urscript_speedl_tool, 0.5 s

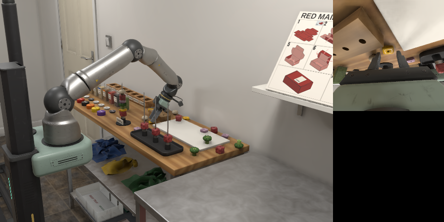R -72 625 1774, -53 85 -10, 18 0 -98, 45. Base. Camera 1532, 0 31 95, 100 0 0

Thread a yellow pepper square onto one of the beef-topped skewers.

speedl(in_tool([0.008, 0.000, 0.013, 0.00, 0.00, 0.00]), a=5)
rq_move(150)
set_base([0.000, 0.000, 0.000])
